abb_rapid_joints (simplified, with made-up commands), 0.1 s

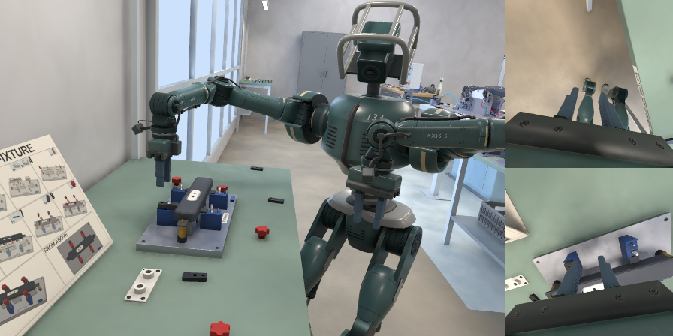R joints 109 41 -114 67 -72 85 80, 571 -323 127, 0 0 -100, -85 -53 0, 34. L joints 115 51 -109 123 104 -83 69, 369 190 124, 0 0 -100, 1 -100 0, 38. Torso joints 357. Base. Camera 1217 542 482, -73 -62 -28, -66 75 7
T_ROB_R: MoveAbsJ [108.8,40.7,-114.2,66.5,-72.5,85.3,79.9], v10, fine, tool0;
T_ROB_R: g_MoveTo 34.0;
T_ROB_L: MoveAbsJ [115.2,51.5,-109.0,123.2,103.7,-82.5,68.8], v10, fine, tool0;
T_ROB_L: g_MoveTo 38.0;
Set_torso [357.5];
Set_base [0.0,0.0,0.0];

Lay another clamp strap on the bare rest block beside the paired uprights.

T_ROB_R: MoveAbsJ [108.7,40.6,-114.2,66.4,-72.5,85.3,79.8], v300, fine, tool0;
T_ROB_L: MoveAbsJ [115.2,51.4,-109.0,123.2,103.7,-82.5,68.8], v200, fine, tool0;
Set_base [7.0,5.3,-5.5];
